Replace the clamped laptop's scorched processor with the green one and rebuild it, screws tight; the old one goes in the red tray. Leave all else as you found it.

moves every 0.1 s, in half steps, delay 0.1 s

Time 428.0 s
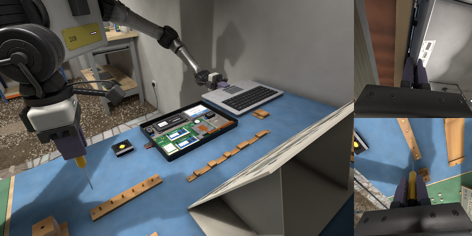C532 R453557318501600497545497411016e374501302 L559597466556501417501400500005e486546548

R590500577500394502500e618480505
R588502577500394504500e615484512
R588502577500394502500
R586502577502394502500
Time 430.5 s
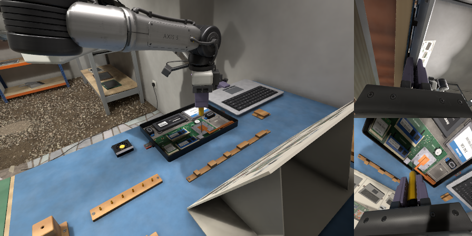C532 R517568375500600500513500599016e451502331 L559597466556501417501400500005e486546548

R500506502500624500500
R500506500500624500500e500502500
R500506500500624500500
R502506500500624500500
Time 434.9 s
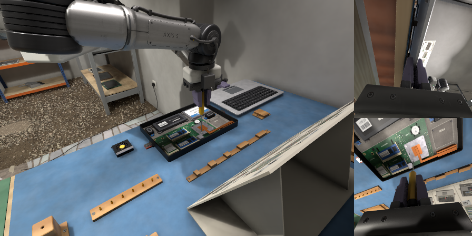C532 R517567376500600500584500554016e451501331 L559597466556501417501400500005e486546548

R500500498500378500500e496502496
R500500498500378500500
R500500498500386500500
R500506498500426500500e498502498
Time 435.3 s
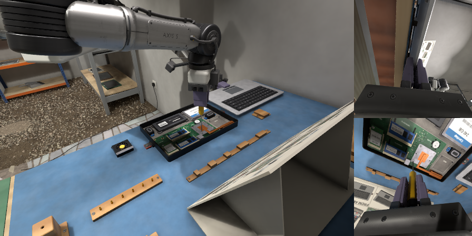C532 R517567375500600500513500599016e451502331 L559597466556501417501400500005e486546548

R500512498500480500500
R500510500500544500500
R500506502500594500500e502502502
R500506502500620500500
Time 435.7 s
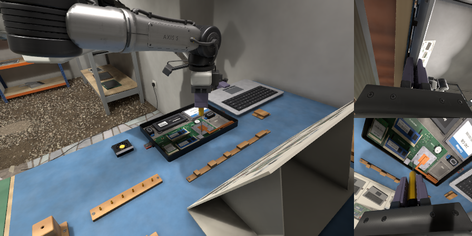C532 R517568375500600500523500597016e451502331 L559597466556501417501400500005e486546548

R500506502500624500500e502500502
R502506502500624500500
R502506502500626500500
R502506500500626500500e502500502
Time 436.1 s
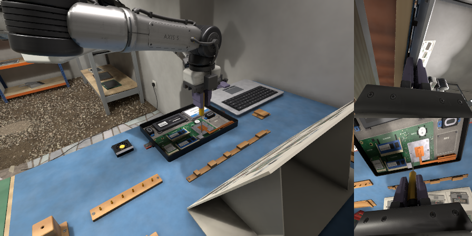C532 R517568375499600500590501544016e451502331 L559597466556501417501400500005e486546548

R500506500500624498500
R500506500500624498500
R500506500500626500500e500500500
R502506500500626500500
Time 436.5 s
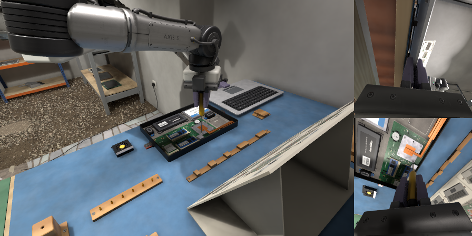C532 R518568375500600500591500458016e451502331 L559597466556501417501400500005e486546548

R500506500500626500500
R500506500500624500500e500500500
R500506498500624500500
R500506498500626500500e500498500
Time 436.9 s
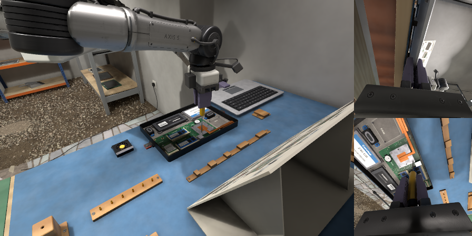C532 R518568375500600500524500403016e452502331 L559597466556501417501400500005e486546548

R498506500500626500500
R498506500500624500500e498498498
R498506500500624500500
R498506500500626500500
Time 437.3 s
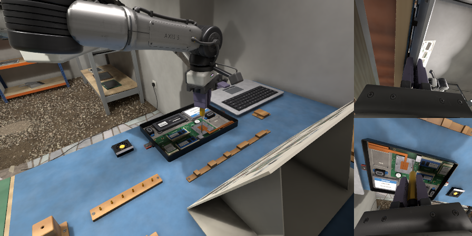C532 R518568375500600500439500421016e452501331 L559597466556501417501400500005e486546548

R498506500500626500500e502498500
R496506500500624498500
R496506500500616498500
R498506500500576500500
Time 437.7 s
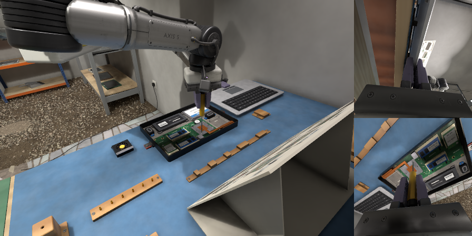C532 R517568375500600500400500498016e452501331 L559597466556501417501400500005e486546548

hold
R500506502500506500500
hold
hold
R498500500
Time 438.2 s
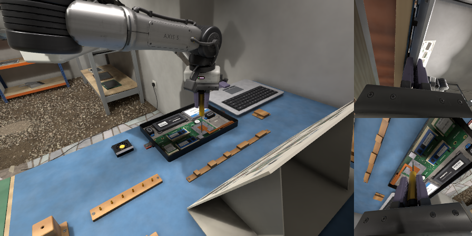C532 R517568375500600500402500520016e451501331 L559597466556501417501400500005e486546548

R498494500500494500500
R500492500500452500500e500492500
R502494500500406500500e502494502
R504500500500382500500
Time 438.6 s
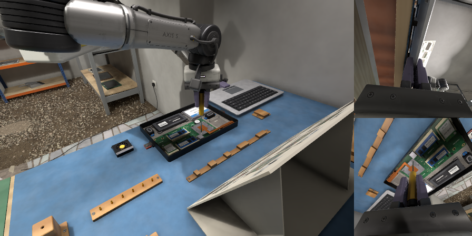C532 R517567375500600500400500497016e451501331 L559597466556501417501400500005e486546548

R502502502500378500500e502504500
R502500502500378500500
R502498502500378500500e502498500
R502500502500376500500
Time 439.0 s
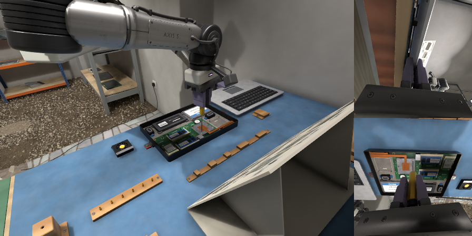C532 R518567375500600500439500421016e451501331 L559597466556501417501400500005e486546548

R500500502498376500500
R500500502498378500500e502500502
R500500502500378500500
R500500502500376500500e498498498
